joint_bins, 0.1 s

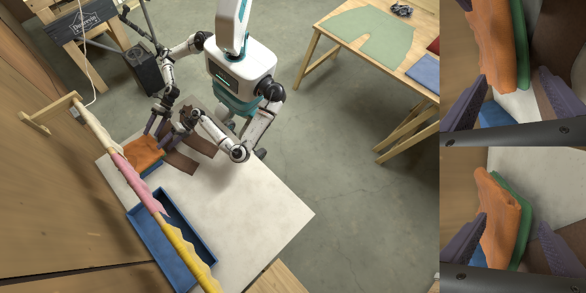R joints 33 49 -55 126 4 -61 -25, 551 -159 65, 86 19 -47, -47 -3 -88, 79. L joints 62 14 -89 108 0 -85 -1, 547 -40 65, 87 -15 -47, -47 0 -88, 79. Torso joints 281. Base. Camera 640 562 1152, -26 -33 -91, -74 68 -4

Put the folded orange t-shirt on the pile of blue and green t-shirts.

128 127 128 127 128 128 128 157 128 128 128 128 128 128 128 157 128 128 128 128
